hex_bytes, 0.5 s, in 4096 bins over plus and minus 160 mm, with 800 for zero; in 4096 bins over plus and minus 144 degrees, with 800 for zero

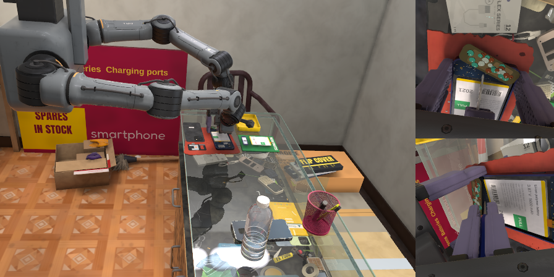R 120 720 1346, -13 70 70, 4 71 -70, 9. L 114 747 1380, 2 99 -11, 98 0 18, 75. Base. Camera 1723, 5 50 87, 100 -9 0

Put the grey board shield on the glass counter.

8018047EA800800800FFF7FE7FE7E780080080004F800800800
